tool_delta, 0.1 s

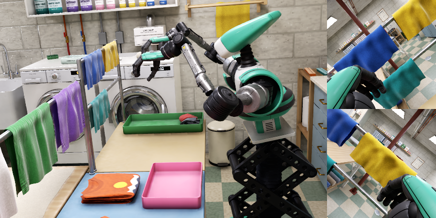R -93 304 1929, -46 88 -7, -87 -47 -13, 37, tips 15 21 124, 21 73 125, 4 73 125, -13 73 122, -28 75 109. L -107 321 1565, -41 91 10, 88 42 -23, 33, tips 15 -23 125, 21 -71 126, 4 -71 125, -13 -72 122, -27 -73 109. Base. Camera 675, -2 29 96, 100 8 0

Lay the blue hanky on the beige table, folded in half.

R501511476500500500500t500501500i500499500m500499500r500500500l500500500 L500490475501500500501t500500500i500500500m500500500r500500500l500500500 B500500500
